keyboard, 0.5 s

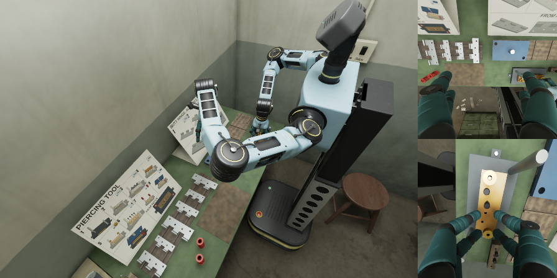R 224 891 789, 0 100 0, -93 0 36, 20, tips 19 -18 131, 19 18 131, -19 17 131, -19 -17 131. L -47 640 607, 0 100 0, 49 0 87, 112, tips 19 66 131, 19 -66 131, -19 -66 131, -19 66 131. Base. Camera 1002, -6 75 66, 100 8 0

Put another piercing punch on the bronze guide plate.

R> d33 r2 w101 e12 z2
